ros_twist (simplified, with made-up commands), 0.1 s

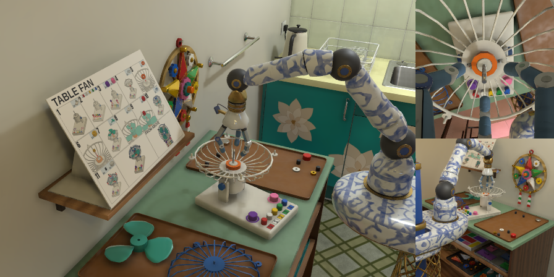R 573 141 229, 1 -1 -100, -79 -61 0, 63, tips 0 -39 146, 34 19 146, -34 20 147. Base. Camera 114 1444 1007, 35 -81 -47, -91 -41 2

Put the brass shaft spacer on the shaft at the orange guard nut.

twist: {linear: {x: 0.000, y: 0.001, z: 0.065}, angular: {x: 0.00, y: 0.00, z: 0.00}}
gripper: {position: 0.064}
thumb: {thumb_x: 0.000, thumb_y: 0.000, thumb_z: 0.000}
index: {index_x: 0.000, index_y: 0.000, index_z: 0.000}
middle: {middle_x: 0.000, middle_y: 0.000, middle_z: 0.000}
cmd_vel: {linear: {x: 0.000, y: 0.000}, angular: {z: 0.00}}
